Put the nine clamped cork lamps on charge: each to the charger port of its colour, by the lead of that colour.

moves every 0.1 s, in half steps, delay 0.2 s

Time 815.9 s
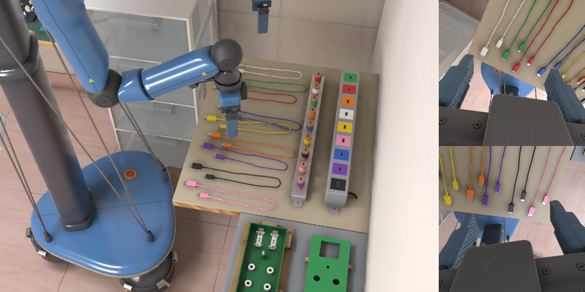C551 R496795510500600500511500401094e420762511 L520790604500600500511500401094e442748612

hold
B500500497
B501499491
B501498481
B501497471
B502497462
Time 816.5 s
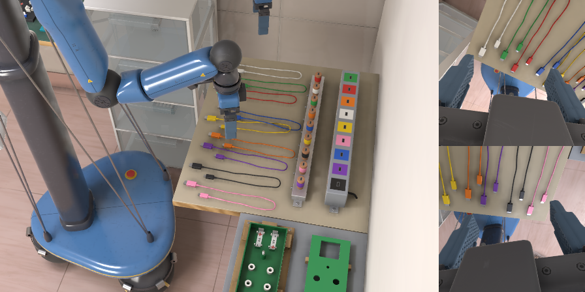C551 R495795508500600500510500400094e419762510 L521790601500600500510500400094e443748611

B503496455
B503495447
R500500500 B503494440
B503494434
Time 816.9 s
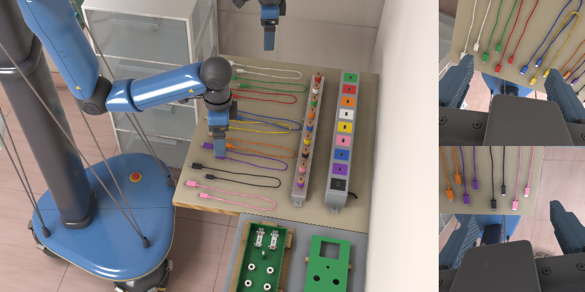C551 R489795494500600500499500400094e414762504 L525790585500600500499500400094e449748603

B503494429
B504494425
B504493422
B504493421
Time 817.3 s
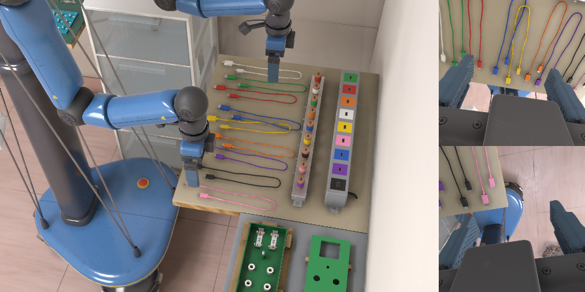C551 R473795468500600500477500403094e404762496 L529790548500600500477500403094e457748586

B504492420
L498498501 B504493421
B504493422
B503493425
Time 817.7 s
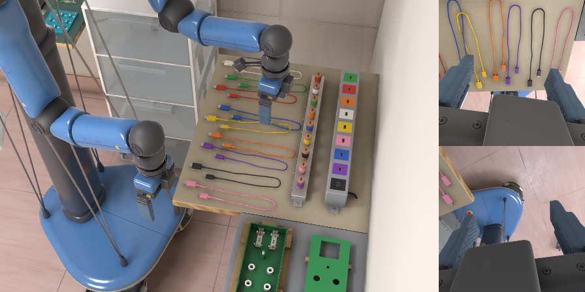C551 R450795445500600500454500411094e389762489 L523790509500600500454500411094e463748563

B503493428
B503494434
B503495440
B503496446
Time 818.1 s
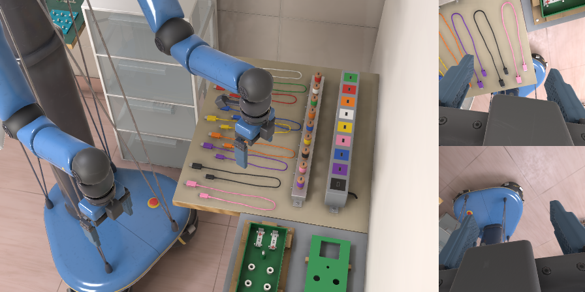C551 R423795429500600500435500424094e374762486 L509790475500600500435500424094e462748540

B503496453
B502497462
B502497471
B501498480
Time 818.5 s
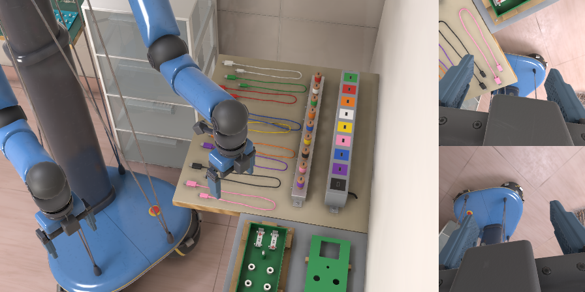C551 R403795422500600500424500435094e362762485 L495790454500600500424500435094e459748525

B501499490
hold
hold
hold
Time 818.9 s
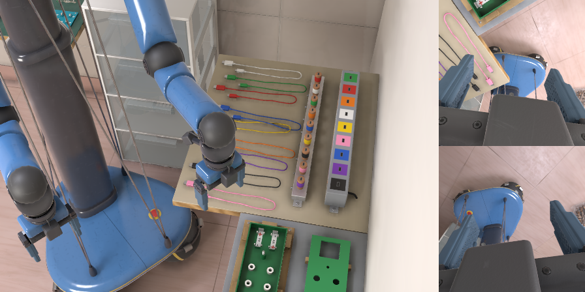C551 R396795420500600500421500439094e358762486 L489789447500600500421500439094e457748519

hold
hold
hold
L509504524500494500460
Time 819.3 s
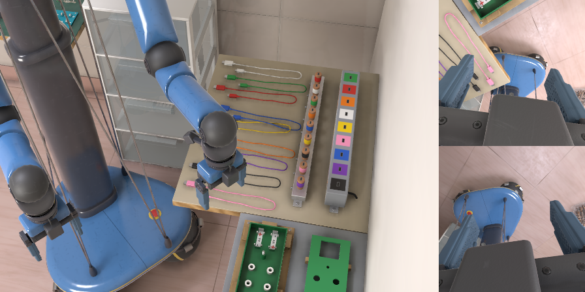C551 R397795420500600500421500439094e358762486 L490790448500600500421500439094e457748519

L520510552499490498460
L530514577499486498460
L536516589499482498500
L537518596499480498460
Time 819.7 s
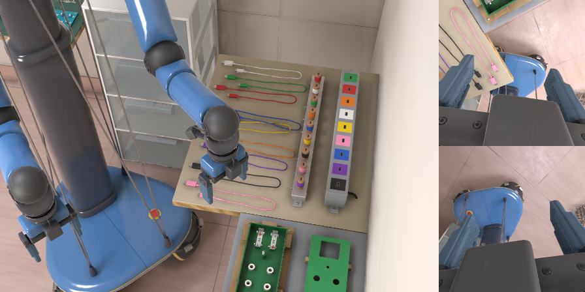C551 R396795420500600500421500439094e358762486 L493791455501600500424500435086e457750523

L537518596499480498460
L537518596499480498470
L537518596501480497500
L537518596501480497500
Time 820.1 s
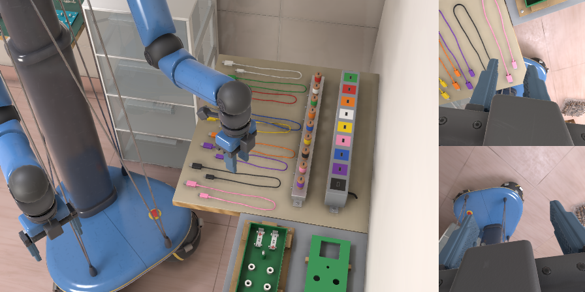C551 R397795420500600500421500439094e358762486 L501795476502600498435500424028e455757537

L537518596498480496500
L537518596498480496500
L537516596501480497500
L537516596501480497500
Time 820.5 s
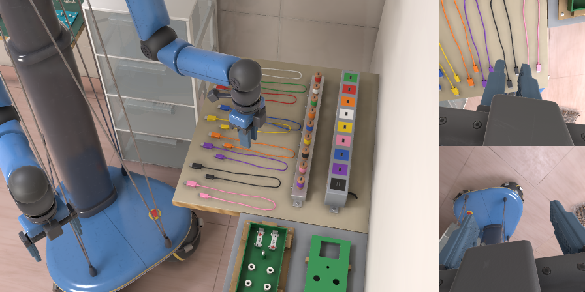C551 R396795420500600500421500439094e358762486 L508798494504600498445500416020e451761550

L537518593499480498500
L538518595499480498500
L538518595500480496500
L537518596500480496500
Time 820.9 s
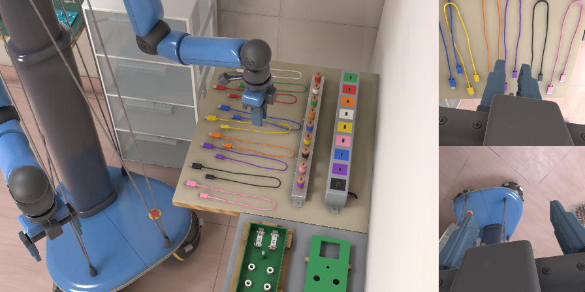C551 R396795420500600500421500439094e358762486 L517803518505600497461500408020e447762558

L535516592501480497500
L529514575499484498500
L521510554499488498500
L511504528
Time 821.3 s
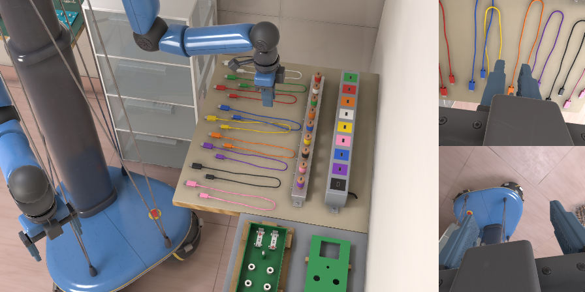C551 R396795420500600500421500439094e358762486 L524806538508600498475500403020e445763562

L503500507
hold
hold
hold
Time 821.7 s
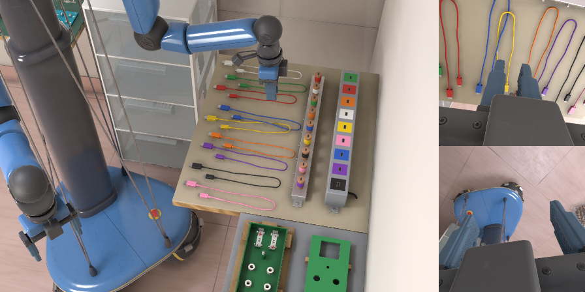C551 R397795420500600500421500439094e358762486 L526807544509600498478500402020e445763563

L491504518502500508500
L480510536503500516500
L472518553507500523500
L467528566507498528500
